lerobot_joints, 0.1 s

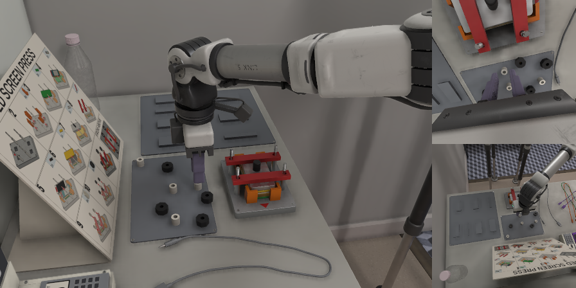R joints -65 94 105 105 90 74 126, 711 119 794, -1 0 -100, -25 97 0, 25. Torso joints 619. Base. Camera 619 706 1268, 8 -82 -57, -100 -10 0
{"j1.pos": -64.9, "j2.pos": 94.1, "j3.pos": 105.4, "j4.pos": 105.1, "j5.pos": 89.9, "j6.pos": 74.5, "j7.pos": 126.0, "grip.pos": 23, "t1.pos": 618.9, "forward.pos": 0.0, "left.pos": 0.0, "turn_left.pos": 0.0}

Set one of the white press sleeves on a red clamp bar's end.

{"j1.pos": -65.0, "j2.pos": 93.2, "j3.pos": 105.7, "j4.pos": 104.8, "j5.pos": 91.1, "j6.pos": 74.2, "j7.pos": 125.9, "grip.pos": 23, "t1.pos": 624.9, "forward.pos": 0.0, "left.pos": 0.1, "turn_left.pos": 0.0}
